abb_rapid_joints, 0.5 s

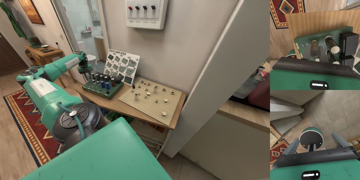R joints 84 38 -61 105 -88 115 -114, 551 -186 250, 0 0 -100, 0 -100 0, 110. L joints 92 110 -93 66 -90 89 -130, 208 907 102, 0 0 -100, 100 8 0, 25. Torso joints 604. Base. Head 52 40. Camera 106 70 565, 47 60 -64, 79 -62 0
T_ROB_R: MoveAbsJ [84.0,38.4,-61.1,105.1,-88.1,115.5,-114.1], vmax, fine, tool0;
T_ROB_R: g_MoveTo 110.0;
T_ROB_L: MoveAbsJ [91.9,109.9,-92.6,65.8,-90.0,88.7,-129.7], vmax, fine, tool0;
T_ROB_L: g_MoveTo 25.1;
Set_torso [603.9];
Set_base [0.0,0.0,0.0];
Set_head [51.9,39.9];

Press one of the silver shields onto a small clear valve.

T_ROB_R: MoveAbsJ [84.0,38.2,-61.2,105.0,-88.2,115.5,-114.1], vmax, fine, tool0;
T_ROB_L: MoveAbsJ [91.8,109.5,-95.8,65.2,-88.5,85.8,-130.0], vmax, fine, tool0;
T_ROB_L: g_MoveTo 0.0;
